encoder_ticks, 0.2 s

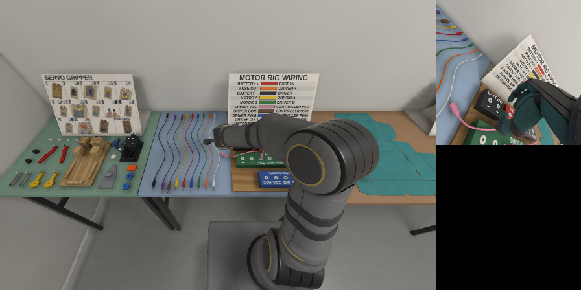R joints 5 14 32 124 -82 41 103, 481 86 138, 11 -18 -98, 95 -28 16, 12, tips 14 22 91, 14 57 91, 6 36 62. Torso joints 557. Base. Head 0 52. Camera 14 159 702, 62 0 -79, 0 -100 0
2106,2205,2410,3463,1117,2518,3225,12,14,22,91,14,57,91,6,36,62,557,0,0,2048,2048,2639

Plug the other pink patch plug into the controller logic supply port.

2088,2298,2383,3455,998,2452,3581,12,14,22,90,14,58,91,6,36,63,557,0,0,2048,2047,2639
